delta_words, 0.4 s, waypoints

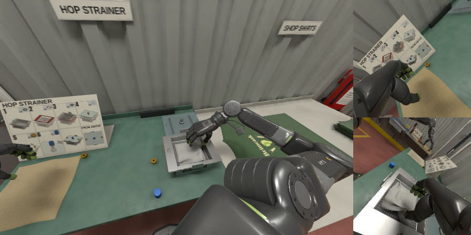R 105 460 359, -17 98 -3, -96 -17 -22, 51, tips 15 14 124, 21 80 125, 4 80 125, -12 80 122, -28 82 109. L -536 399 209, 0 100 4, 1 4 -100, 54, tips 15 -13 124, 21 -81 125, 4 -81 125, -13 -81 122, -27 -84 109. Base. Head -43 39. Camera 571, 1 64 77, 100 -1 0

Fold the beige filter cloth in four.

R left 32 up 62 near 7 tipaway 1 tipright 8 close 1t500500500i500500500m500500500r499501499l500500501 L right 0 tipaway 0 open 1t500500500i500500500r500500500l500500500 B500500500 E500500
